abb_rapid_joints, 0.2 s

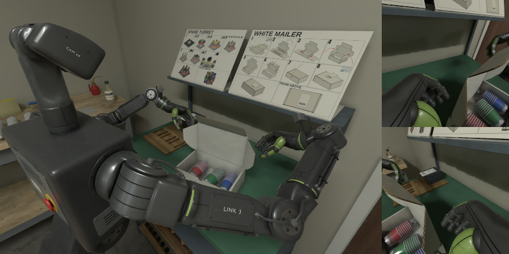R joints 53 50 -17 64 103 -99 -8, 504 -343 1078, -36 61 -71, 86 50 -1, 43, tips 15 18 124, 21 76 125, 4 76 125, -12 76 122, -28 78 109. L joints 56 29 -41 95 85 -68 31, 504 11 1077, -35 -62 -70, -87 50 -1, 47, tips 15 -16 124, 21 -77 125, 4 -78 125, -13 -78 121, -27 -79 109. Torso joints 458. Base. Camera -118 -460 1501, 72 51 -48, 57 -82 -1
T_ROB_R: MoveAbsJ [53.1,49.7,-16.8,63.9,102.5,-98.5,-8.2], vmax, fine, tool0;
T_ROB_R: g_MoveTo 43.3;
T_ROB_R: Set_thumb [15.0,17.7,124.3];
T_ROB_R: Set_index [20.9,75.8,125.4];
T_ROB_R: Set_middle [4.2,76.1,125.2];
T_ROB_R: Set_ring [-12.4,76.4,121.7];
T_ROB_R: Set_little [-27.6,78.4,109.1];
T_ROB_L: MoveAbsJ [56.2,29.5,-41.0,94.5,84.9,-68.2,31.4], vmax, fine, tool0;
T_ROB_L: g_MoveTo 46.6;
T_ROB_L: Set_thumb [15.1,-15.8,124.2];
T_ROB_L: Set_index [20.7,-77.1,125.4];
T_ROB_L: Set_middle [3.8,-77.6,125.0];
T_ROB_L: Set_ring [-13.0,-77.8,121.2];
T_ROB_L: Set_little [-27.0,-79.3,109.1];
Set_torso [457.8];
Set_base [0.0,0.0,0.0];

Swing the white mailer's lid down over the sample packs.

T_ROB_R: MoveAbsJ [52.5,48.4,-17.0,67.8,102.1,-96.5,-4.6], vmax, fine, tool0;
T_ROB_R: g_MoveTo 43.2;
T_ROB_R: Set_thumb [15.1,17.4,124.3];
T_ROB_R: Set_index [20.9,75.5,125.4];
T_ROB_R: Set_middle [4.1,76.9,125.2];
T_ROB_R: Set_ring [-12.4,76.2,121.7];
T_ROB_R: Set_little [-27.2,78.2,108.8];
T_ROB_L: MoveAbsJ [57.6,26.2,-42.6,93.3,82.3,-67.5,33.6], vmax, fine, tool0;
T_ROB_L: g_MoveTo 40.4;
T_ROB_L: Set_thumb [15.0,-19.6,124.2];
T_ROB_L: Set_index [20.7,-75.7,125.4];
T_ROB_L: Set_middle [3.7,-77.3,125.0];
T_ROB_L: Set_ring [-13.0,-77.6,121.2];
T_ROB_L: Set_little [-27.0,-78.0,109.1];
Set_base [-0.1,-0.1,0.0];
